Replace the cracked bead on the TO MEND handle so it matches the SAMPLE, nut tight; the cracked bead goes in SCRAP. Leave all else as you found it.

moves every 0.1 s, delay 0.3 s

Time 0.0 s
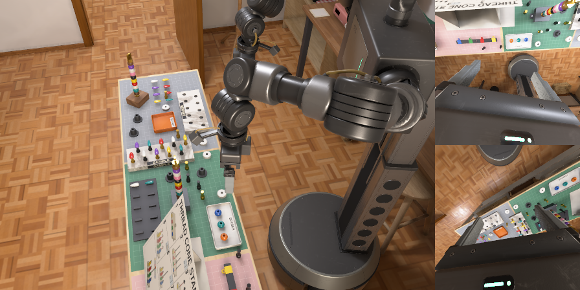C548 R524703501500600500491500400110e559596544 L508695400500600500509500600110e559611368

hold
B500500503
B500500512
B500500524
L501500498 B500500537
B500500548
R501500497 B500500558
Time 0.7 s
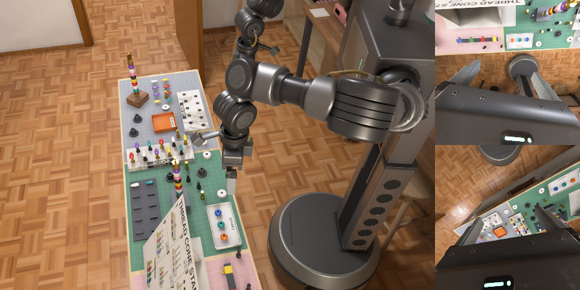C548 R523703498500600500494500400110e557596542 L511695396500600500506500600110e563611365

L502500499 B500500566
B500500572
R501499500 L501499500 B500500578
B500500581
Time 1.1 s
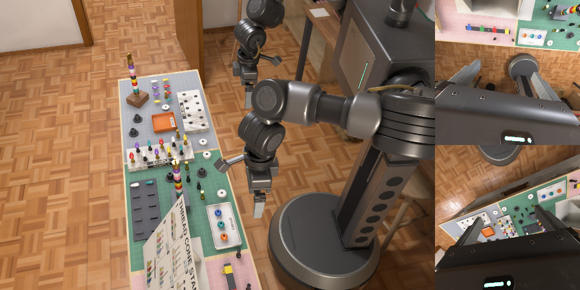C548 R524703479500600500510500401110e550596528 L527695376500600500490500599110e584611355

L501500499 B500500582
B500500581
B500500579
B500500573
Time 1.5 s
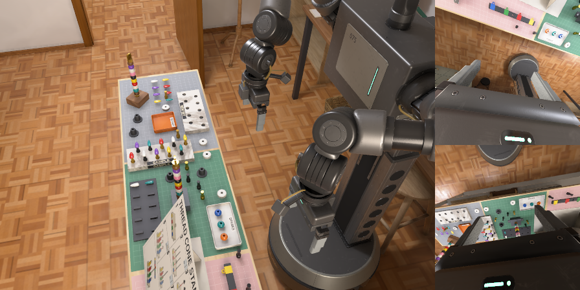C548 R529703454500600500532500405110e543596507 L556695354500600500468500595110e616611346

B500500567
L499499502 B500500559
R499500501 B500500549
B500500538
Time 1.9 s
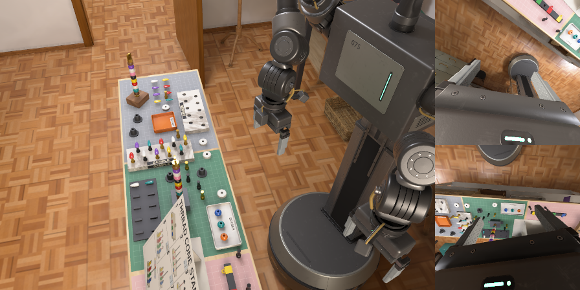C548 R538703433500600500550500413110e542596491 L584695341500600500450500587110e640611345

B500500527
R498500502 L498500501 B500500515
L497499502
hold
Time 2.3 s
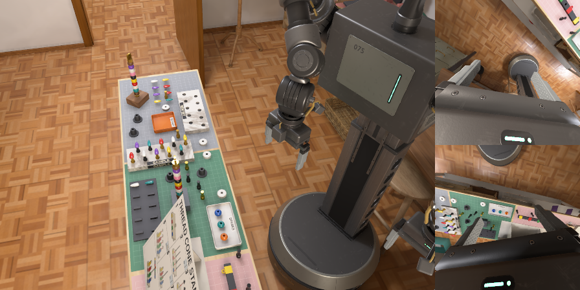C548 R547703420500600500562500421110e543596475 L605695335500600500438500579110e664611347

hold
L500500500
hold
hold
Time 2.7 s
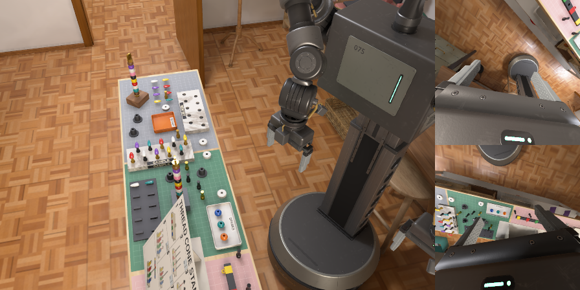C548 R547703420500600500562500422110e543596474 L606695335500600500438500578110e665611347

hold
hold
R494501502500511500460
R487503504500523500460
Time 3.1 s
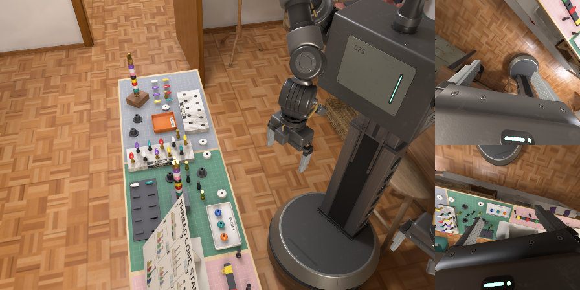C548 R547703419500600500562500422110e543596474 L606695335500600500438500578110e665611347

R479505506500538500460e472513508
R473506508500549500460e464518511
R468507510500557500460e458524513
R465508510500560500469
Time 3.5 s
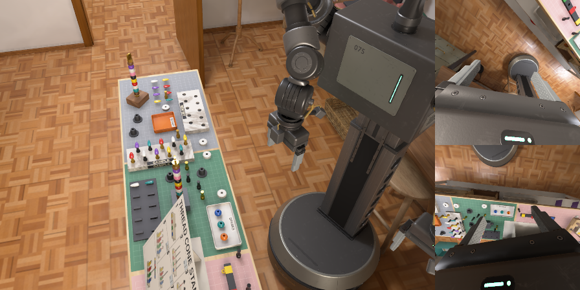C548 R543704421500600500540500408082e538598476 L606695335500600500438500578110e665611347

R465508510500562500500
R466508510500563500500
R467507510500563501500
R467507510500563501500
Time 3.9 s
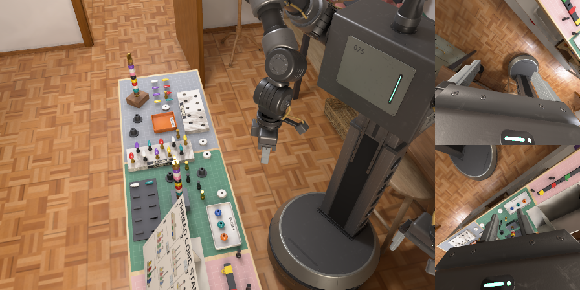C548 R530707424501600500463500407037e523607481 L605695335500600500438500578110e665611347

R466508510500563500500
R465508510500562500500
R465508510500563500500e483516511
R466508510500563500500
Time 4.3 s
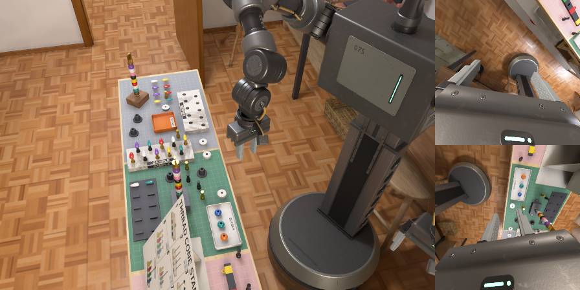C548 R519709427500600500410500456037e516612484 L606695335500600500438500578110e665611347

R467507509500563500500
R467508510501563500500
R466507510501563501500
R465508510500562501500
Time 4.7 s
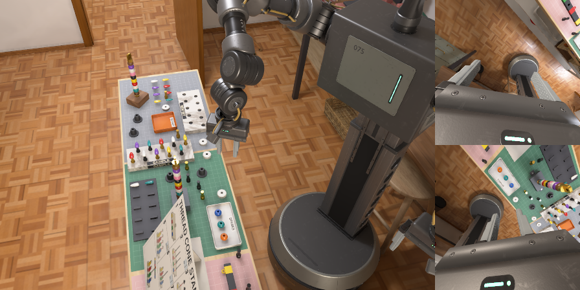C548 R504713432501600500411501546037e507621491 L606695335500600500438500578110e665611347

R466508509500562501500e491514507
R466508510500563500500e492513505
R467507510500562500500e493514504
R466507510500562500500
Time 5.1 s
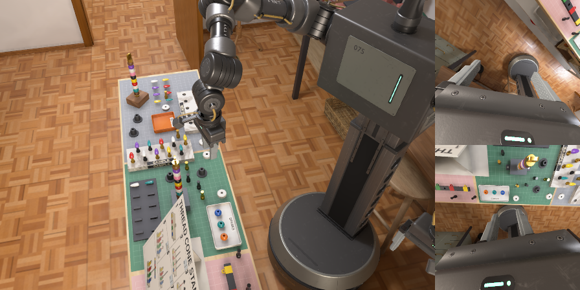C548 R491716435500600500475500597037e502628494 L606695335500600500438500578110e665611347

R466508510500563501500e494516501
R466508510500562500500e496512498
R469508509500557500500
R473507507500551500500
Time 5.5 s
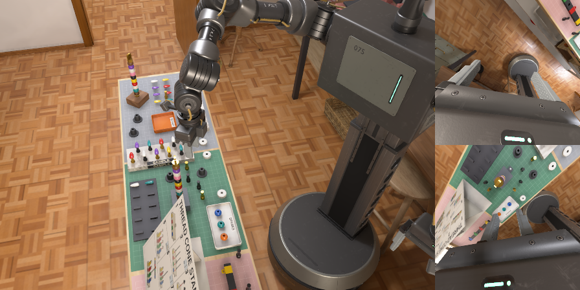C548 R479718439501600500546500589037e500632495 L606695335500600500438500578110e665611347

R480505506501538501500e499511496
R487503504501525501500e501504496
R494501502500512501500
R498500500500505500500
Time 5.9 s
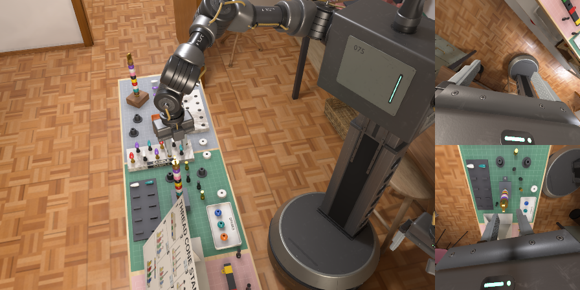C548 R467721442501600500595499530037e498639493 L606695335500600500438500578110e665611347

hold
hold
hold
R501507499500500500494
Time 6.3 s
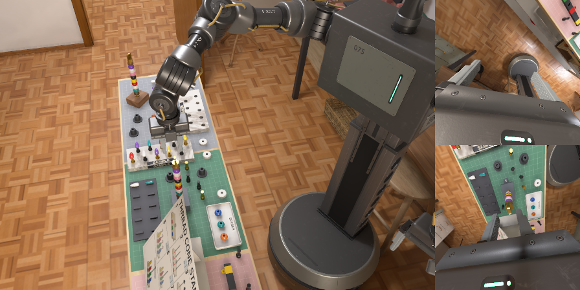C548 R465722442500600500598500519037e499639493 L606695335500600500438500578110e665611347

R503514498
R503522498
R502524498
R500522499
R500516500
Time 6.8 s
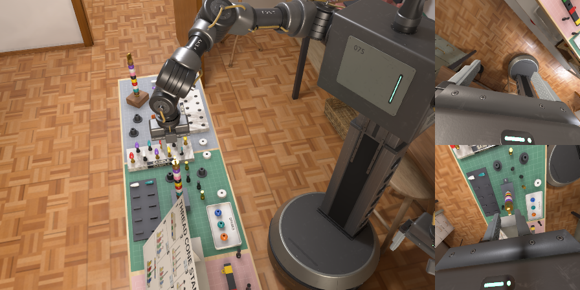C548 R466725442500600501598500519031e498642492 L606695335500600500438500578110e665611347

R500508500
hold
hold
R501499500500499500469
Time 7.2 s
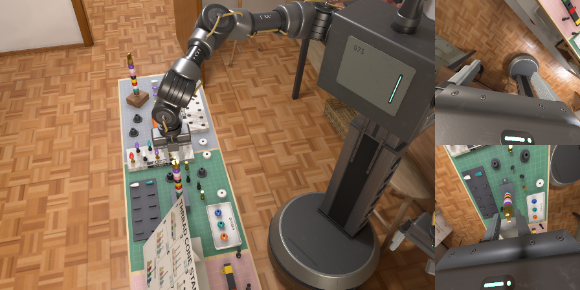C548 R466733442500600500598500519031e497646492 L605695335500600500438500578110e665611347

hold
R500500500
hold
hold
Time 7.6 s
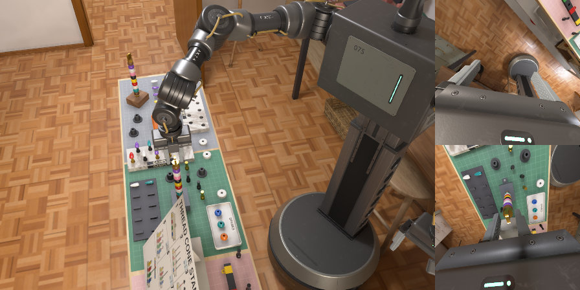C548 R466733442500600500598500520031e497646492 L606695335500600500438500578110e665611347

hold
hold
hold
hold
hold
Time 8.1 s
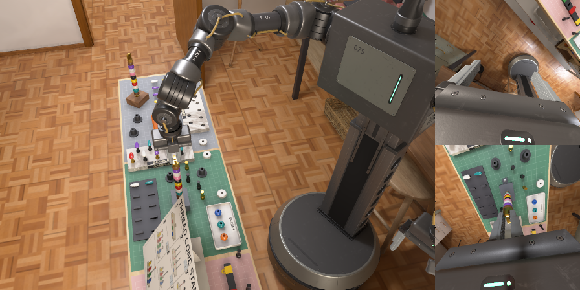C548 R466733442500600500598500520006e497646492 L606695335500600500438500578110e665611347

R500500500499479500500
R500499500499457500500
R500499500500443500500
R500499500500442500500
R500499500500442500500e501496499
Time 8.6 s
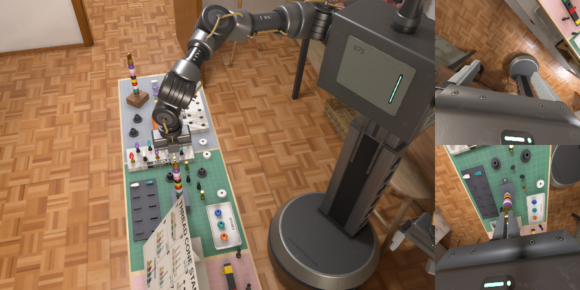C548 R466733442500600500596500526005e497646492 L606695335500600500438500578110e665611347

R500499500500442500500e500500500
R500499500500442500500e500500501
R500499500500441500500e500500501
R500499500500441500500
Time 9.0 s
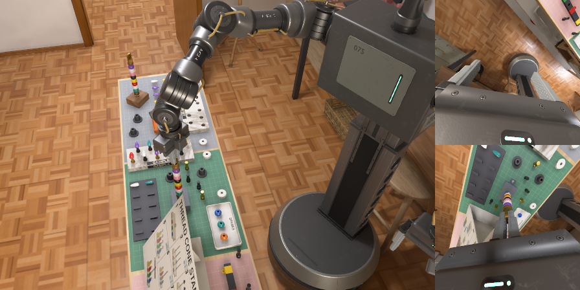C548 R466733442500600500551500586005e498643491 L606695335500600500438500578110e665611347

R500499500500441500500e500500501
R500499500500441500500e500500501
R500499500500441500500e499502502
R500499500500441500500
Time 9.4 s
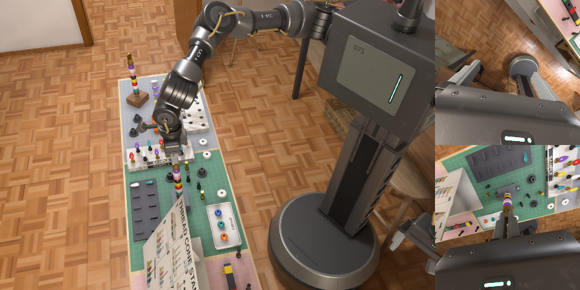C548 R466733441500600500477500597005e498643491 L605695335500600500438500578110e665611347

R500499501499442500500e499499503
R501499501500441500500e499501503
R501499500500442500500
R500500500500442500500e500501499
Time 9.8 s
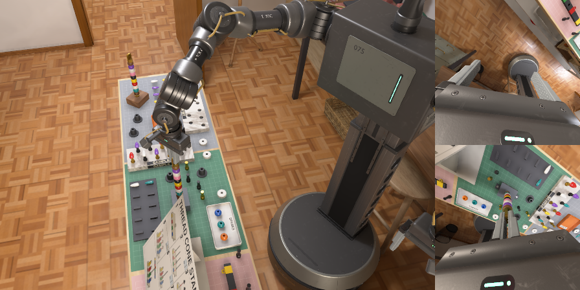C548 R466733441500600500415500553005e498643491 L605695335500600500438500578110e665611347

R500500500500441500500e500500500
R500500500500441500500
R500499500500444500526
R500499501500463500500
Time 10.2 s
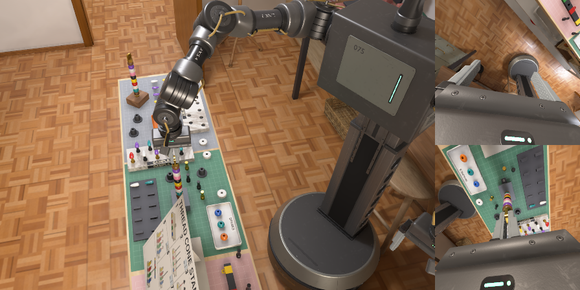C548 R466733441500600500405500469005e498643491 L606695335500600500438500578110e665611347

hold
hold
R500501500500504500500
R500501500500522500500
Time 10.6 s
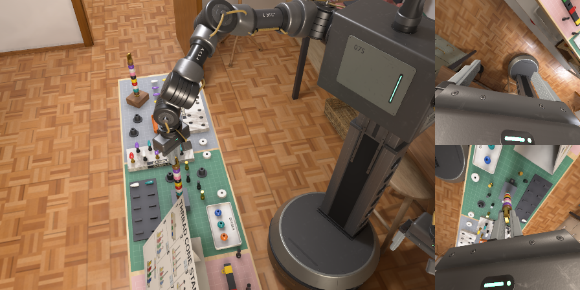C548 R466733441500600500439500421019e499641491 L606695335500600500438500578110e665611347

R500501500500543500500
R500501500500557500500
R500502500500560500500
R500502500500560500500
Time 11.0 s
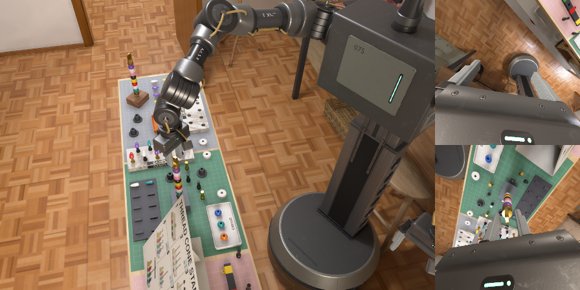C548 R466733441500600500434500425031e499641491 L606695335500600500438500578110e665611347

R500502500500559500500
R500502500500559500500e499506500
R500502500500560500500
R500501500500560500500e500502499
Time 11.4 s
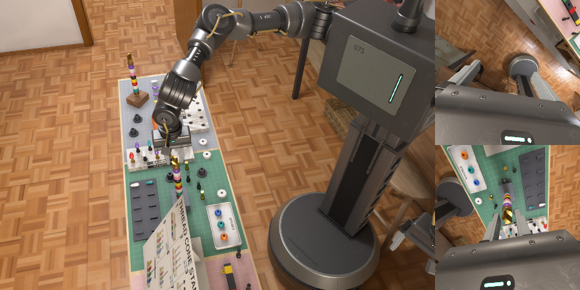C548 R466734441500600500400500493031e497646492 L606695335500600500438500578110e665611347

R500501501501560500500e500501500
R500501500500560500500e501497498
R501501500500561500500
R500502500500560500500e500501500
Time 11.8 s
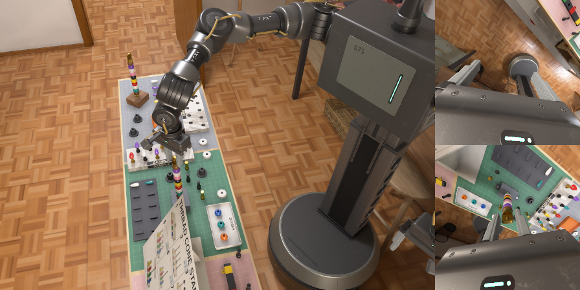C548 R466734441500600500432500573031e497649492 L606695335500600500438500578110e665611347

R500502501500560500500e500501499
R500501500500560500500e501498498
R501501500500560500500
R500501500500560500500e500502499
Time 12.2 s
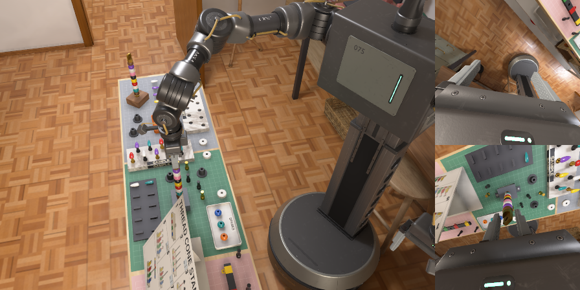C548 R466735441500600500505500600031e497649492 L606695335500600500438500578110e665611347

R500502501500560500500e500501499
R499501500500561500500e501498498
R500502500500560500500e500501500
R500501500500561500500e500502499
